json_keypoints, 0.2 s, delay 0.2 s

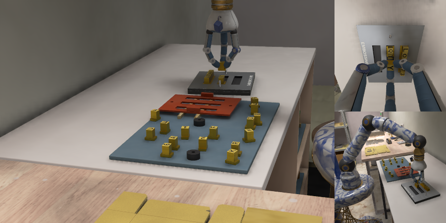R 504 -234 70, 0 1 -100, 92 -39 -1, 11, tips 0 -14 146, 13 8 146, -10 6 145. Base. Camera 165 1185 395, 32 -90 -31, -94 -33 -3
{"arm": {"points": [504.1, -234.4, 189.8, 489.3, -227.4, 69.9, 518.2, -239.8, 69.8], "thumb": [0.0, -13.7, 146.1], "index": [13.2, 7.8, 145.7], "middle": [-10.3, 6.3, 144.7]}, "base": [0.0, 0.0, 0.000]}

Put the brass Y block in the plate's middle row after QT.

{"arm": {"points": [504.1, -236.8, 183.6, 495.4, -232.5, 63.6, 513.7, -240.4, 63.6], "thumb": [0.0, -6.0, 142.4], "index": [6.2, -0.1, 140.7], "middle": [-5.3, 1.5, 140.8]}, "base": [0.0, 0.1, 0.000]}
